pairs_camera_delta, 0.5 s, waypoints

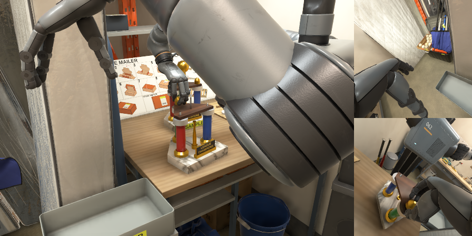R 5 -68 988, 2 93 36, 54 29 -79, 31, tips 17 23 123, 26 71 125, 6 70 124, -13 40 67. L -171 -73 460, 3 92 39, 99 -9 13, 96, tips 17 13 122, 29 -106 123, 6 -107 125, -18 -107 121. Base. Camera 509, -3 -93 -38

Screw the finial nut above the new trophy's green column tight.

R: position x=+0 y=+0 z=+1 rotation rx=+0.6 ry=-3.3 rz=-1.5 grip=-1 thumb thumb_x=+0 thumb_y=+0 thumb_z=+0 index index_x=+0 index_y=-1 index_z=+0 ring ring_x=+0 ring_y=+0 ring_z=-1 | L: position x=+0 y=-1 z=+0 | base forward=+0 left=+0 turn_left=+0.0
